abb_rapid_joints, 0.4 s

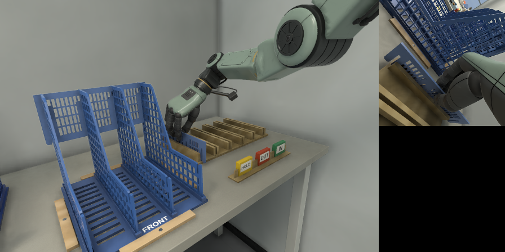R joints 13 38 48 44 -83 -119, 734 -2 69, 35 8 -93, -9 99 5, 2, tips 20 43 149, 31 64 151, 9 65 150, -13 49 79. Torso joints 675. Camera 134 346 325, 80 -52 -31, -56 -83 -5
MoveAbsJ [13.2,38.1,48.3,44.4,-83.4,-119.0], vmax, fine, tool0;
g_MoveTo 2.1;
Set_thumb [19.7,43.0,149.0];
Set_index [31.0,63.9,150.6];
Set_middle [8.5,64.6,150.2];
Set_ring [-13.4,48.9,79.2];
Set_torso [675.0];

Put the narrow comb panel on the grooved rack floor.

MoveAbsJ [13.1,38.1,49.0,44.4,-83.8,-118.6], vmax, fine, tool0;
g_MoveTo 0.0;
Set_thumb [20.6,52.0,145.6];
Set_index [30.1,60.0,148.6];
Set_middle [7.4,62.0,148.0];
Set_ring [-13.4,48.9,75.2];
